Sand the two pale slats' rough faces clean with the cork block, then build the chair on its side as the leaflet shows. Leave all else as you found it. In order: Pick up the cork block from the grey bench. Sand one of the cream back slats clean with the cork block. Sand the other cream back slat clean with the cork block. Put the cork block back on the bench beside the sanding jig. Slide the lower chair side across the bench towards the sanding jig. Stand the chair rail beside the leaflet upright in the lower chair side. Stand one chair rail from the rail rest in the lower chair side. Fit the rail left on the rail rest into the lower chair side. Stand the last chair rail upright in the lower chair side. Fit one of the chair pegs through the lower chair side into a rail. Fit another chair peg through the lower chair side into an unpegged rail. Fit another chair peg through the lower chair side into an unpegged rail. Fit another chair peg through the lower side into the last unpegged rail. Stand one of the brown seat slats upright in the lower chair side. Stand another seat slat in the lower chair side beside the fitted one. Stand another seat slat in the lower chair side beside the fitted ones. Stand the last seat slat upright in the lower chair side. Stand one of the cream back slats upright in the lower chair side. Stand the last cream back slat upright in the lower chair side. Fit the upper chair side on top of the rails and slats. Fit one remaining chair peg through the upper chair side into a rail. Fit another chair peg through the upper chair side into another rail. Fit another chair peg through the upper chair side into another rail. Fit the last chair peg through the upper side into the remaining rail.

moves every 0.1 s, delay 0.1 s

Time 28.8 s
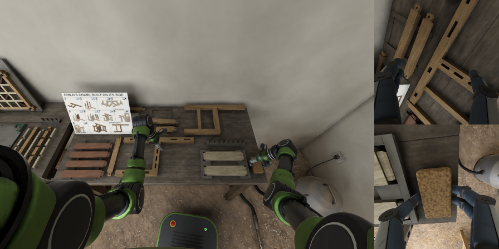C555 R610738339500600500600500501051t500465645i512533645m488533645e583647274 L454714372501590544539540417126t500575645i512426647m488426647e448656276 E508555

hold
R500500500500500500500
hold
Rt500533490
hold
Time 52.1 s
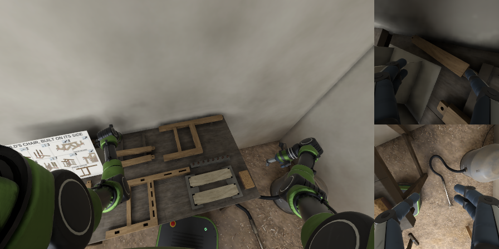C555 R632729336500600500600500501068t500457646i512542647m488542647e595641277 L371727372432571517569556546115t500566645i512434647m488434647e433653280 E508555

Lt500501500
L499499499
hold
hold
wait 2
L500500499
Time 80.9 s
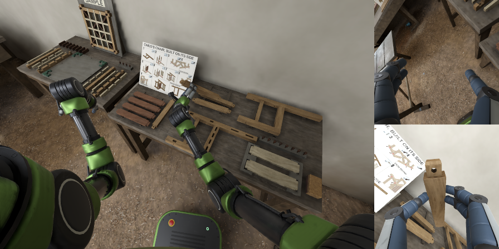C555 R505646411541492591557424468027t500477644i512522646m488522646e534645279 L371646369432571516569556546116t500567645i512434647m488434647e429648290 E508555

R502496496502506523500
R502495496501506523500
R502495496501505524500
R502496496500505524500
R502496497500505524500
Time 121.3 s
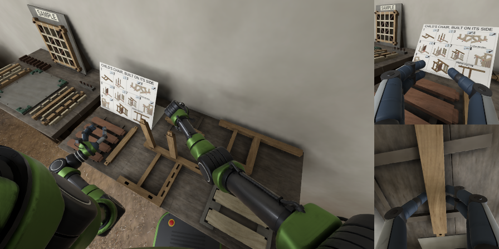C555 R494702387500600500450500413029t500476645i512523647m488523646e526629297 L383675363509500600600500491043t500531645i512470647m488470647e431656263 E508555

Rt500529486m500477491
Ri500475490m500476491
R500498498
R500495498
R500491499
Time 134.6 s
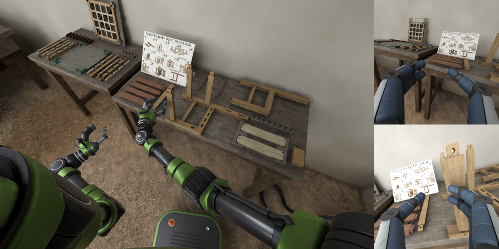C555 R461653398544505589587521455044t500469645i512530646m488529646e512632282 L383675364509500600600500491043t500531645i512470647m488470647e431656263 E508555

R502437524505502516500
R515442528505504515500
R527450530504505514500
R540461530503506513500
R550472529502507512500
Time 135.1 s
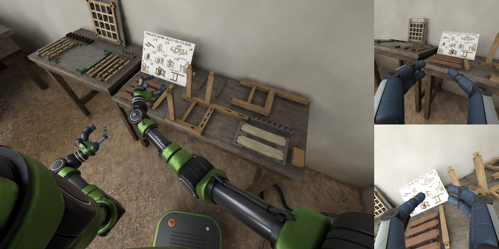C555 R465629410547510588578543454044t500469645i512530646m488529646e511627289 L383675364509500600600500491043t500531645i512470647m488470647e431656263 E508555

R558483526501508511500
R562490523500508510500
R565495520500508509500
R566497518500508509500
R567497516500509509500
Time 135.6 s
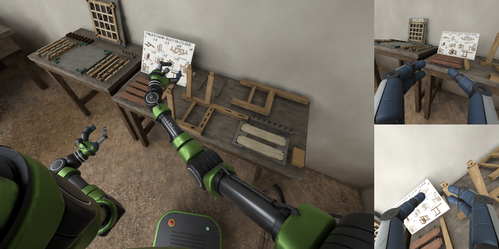C555 R489624421554517582565554446044t500469645i512530646m488529646e520628294 L383675363509500600600500491043t500531645i512470647m488470647e431656263 E508555

R567498513501509509500
R567499511501508509500
R567499509501508509500
R568498507501508509500
R569499504501508509500
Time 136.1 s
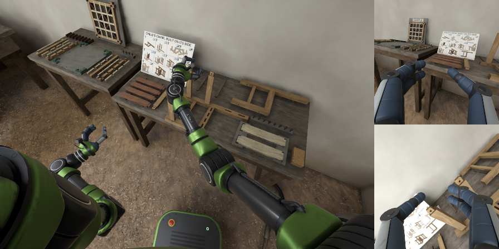C555 R517623427561525575550562440044t500469645i512530646m488529646e530631297 L383675363509500600600500491043t500531645i512470647m488470647e431656263 E508555

R569500502502508509500
R568500500502508509500
R568500498502508508500
R568499495502508508500
R568499493503508508500
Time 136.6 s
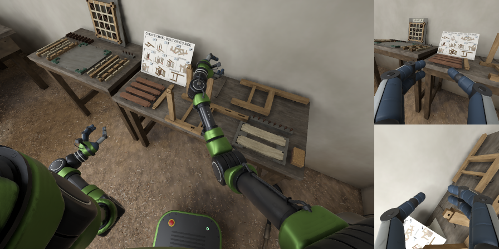C555 R546624428566531569534569436044t500469645i512530646m488529646e541635297 L383675363509500600600500491043t500531645i512470647m488470647e431656263 E508555

R568499491503508509500
R568498489503508509500
R568498487504507508500
R567498484504507508500
R566498482504508508500
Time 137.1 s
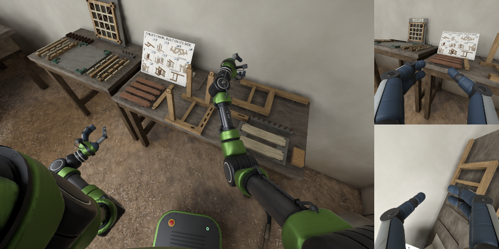C555 R574624424568537563518575436044t500469645i512530646m488529646e551639294 L383675363509500600600500491043t500531645i512470647m488470647e430656263 E508555

R566497479505508508500
R565497477505508508500
R565496475505507508500
R563495473505507508500
R562495471506507507500
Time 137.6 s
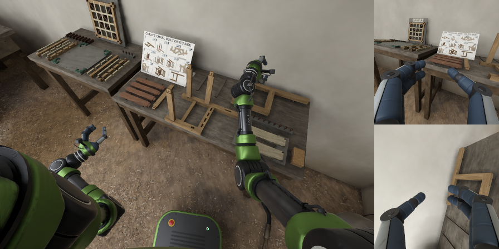C555 R605623415570542558500581441044t500469645i512530646m488529646e561642290 L383675363509500600600500491043t500531645i512470647m488470647e430656263 E508555

R561494469506508507500
R560495466507508506500
R559493464507508506500
R557493462507507506500
R553493463507507506500
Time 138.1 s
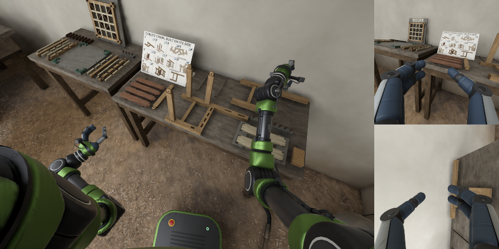C555 R630621401572543554486586450044t500469645i512530646m488529646e569645284 L383675363509500600600500491043t500531645i512470647m488470647e430656263 E508555

R537495472
hold
R506498494
hold
hold
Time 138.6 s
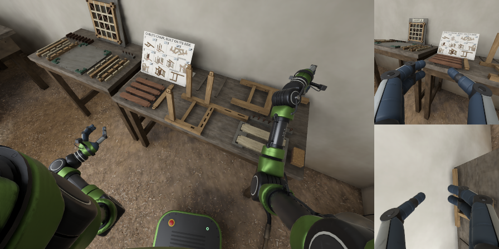C555 R639620394573544553482587454044t500469645i512530646m488529646e572646281 L383675364509500600600500491043t500531645i512470647m488470647e430656263 E508555

hold
B502502500
B507507500
B515516500
R498500502500500500500 B523524500
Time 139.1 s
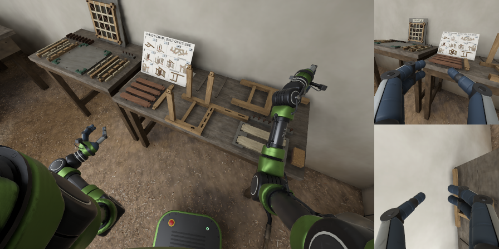C555 R639620395573544553481587454044t500469645i512530646m488529646e570646283 L382675364509500600600500491043t500531645i512470647m488470647e429656265 E508555

B530532499
B535538499
B540544499
B544547500
B546549499
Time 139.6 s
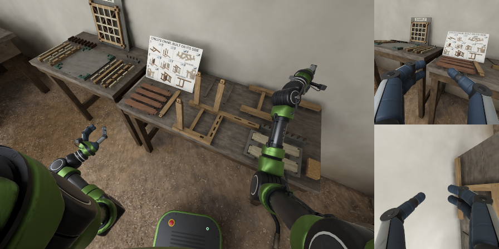C555 R639620395573544553481587454044t500469645i512530646m488529646e569646285 L382675364509500600600500491043t500531645i512470647m488470647e428656266 E508555

B547550499
B546549499
B544547500
B540543500
B535538499
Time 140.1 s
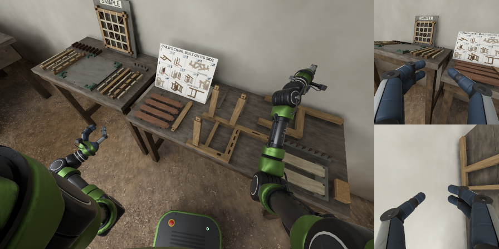C555 R639620394573544553481587454044t500469645i512530646m488529646e570646283 L383676363509500600600500491043t500531645i512470647m488470647e429656265 E508555

B529531499
B522524500
B515516500
B507508500
hold
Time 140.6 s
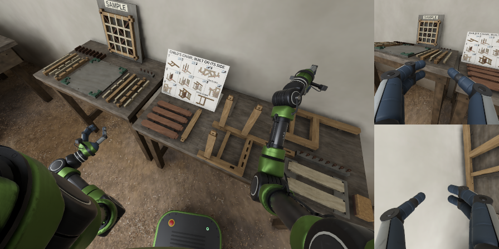C556 R640620394573543553481587454044t500469645i512530646m488529646e573646280 L383676363509500600600500491043t500531645i512470647m488470647e431656262 E508555

hold
hold
hold
hold
L521502505492501502500
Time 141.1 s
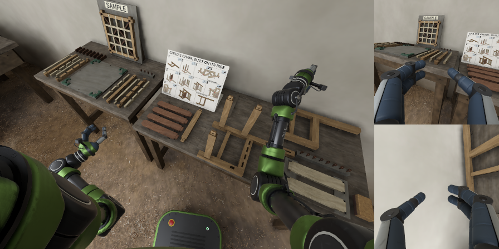C555 R639620395573544553481587454044t500469645i512530646m488529646e572646282 L382675364509500600600500491043t500531645i512470647m488470647e430656263 E508555

L544503508485503504500
L563504510479504506500
L568504511477504507500
L568505512477504507500
L566505513477505507500
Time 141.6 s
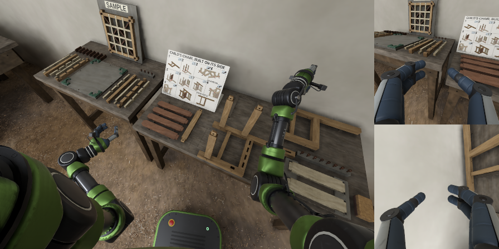C555 R639620395573544553481587454044t500469645i512530646m488529646e571646282 L402678368512525596599504486043t500531645i512470647m488470647e442658257 E508555

R500499499 L566505513477505506500
L566505513477505506500
L566505514477505506500
L567505514477505507500
L567505514477505507500
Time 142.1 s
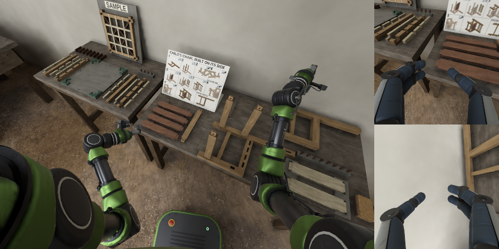C555 R639620394573544553481587454044t500469645i512530646m488529646e572646282 L434682374514560579597507477043t500531645i512470647m488470647e445659257 E508555

L567506514477505507500
L567506514477504506500
L567506514477504506500
L567506514477504506500
L567506514477505506500
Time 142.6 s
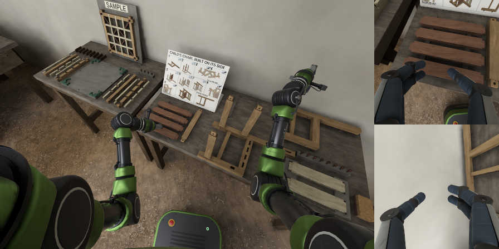C555 R639620394573544553481587454044t500469645i512530646m488529646e572646281 L459685380511582556595508470043t500531645i512470647m488470647e446656272 E508555

L567506515476505506500
L567506515476505506500
L567506515476505506500
L567506514477505506500
L565506514478504506500
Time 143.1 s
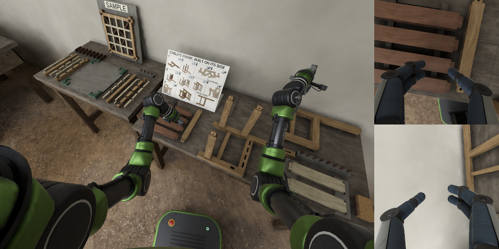C555 R639620394573544553481587454044t500469645i512530646m488529646e571646281 L488689386506597524592504461043t500531645i512470647m488470647e456646298 E508555

L562506513479504506500
L545503509485503504500
L525501503
hold
hold
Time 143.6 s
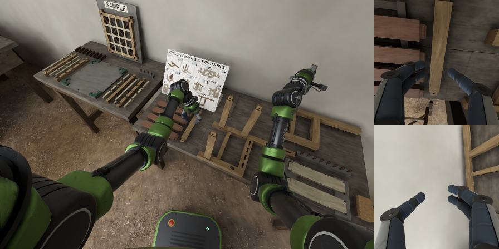C555 R639620394573544553481587454044t500469645i512530646m488529646e571646280 L507691389499600500590501456043t500531645i512470647m488470647e466632314 E508555

hold
L499499500500500500500
L499500500
hold
hold
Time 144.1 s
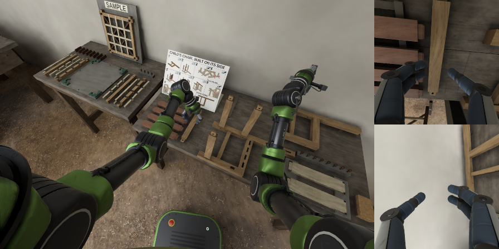C555 R639620394573544553481587454044t500469645i512530646m488529646e571646281 L507691390500600500590500456043t500531645i512470647m488470647e467631314 E508555

hold
hold
L498498498
hold
hold
hold
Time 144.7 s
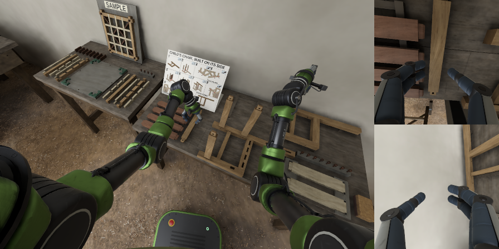C555 R639620394573544553481587454044t500469645i512530646m488529646e571646281 L507691390500600500590500456043t500531645i512470647m488470647e467632314 E508555

L500508498
L500516497500500499500
L500522497
L500522498
L500518498
L501514498
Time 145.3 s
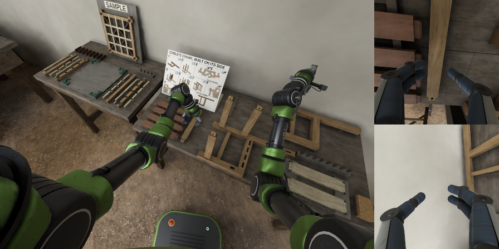C555 R639620394573544553481587454044t500469645i512530646m488529646e571646281 L507698389500600500590500456043t500531645i512470647m488470647e467631314 E508555

L503507497
L505503496
L507500495
L507500494
L506501495
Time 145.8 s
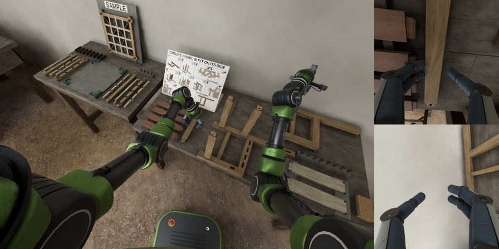C555 R639620394573544553481587454044t500469645i512530646m488529646e571646281 L509701388500600500590500456044t500531645i512470647m488470647e468632314 E508555

L504503497t500496500m500504500
L501505498t500495500m500505500
L499506499t500495500m500505500
L498505499t500495500m500499500
Lt500495500
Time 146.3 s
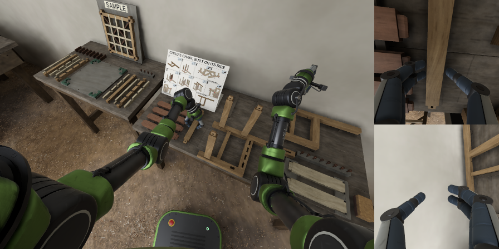C555 R639620394573544553481587454044t500469645i512530646m488529646e571646281 L511703387500600500590500456036t500525645i512470647m488474647e468631314 E508555

L499502499t500495500
Lt500498499i500502499m500503499
Lt500489496i500510498m500512497
Lt500479490i500519495m500520494
Lt500472486i500523493m500525492
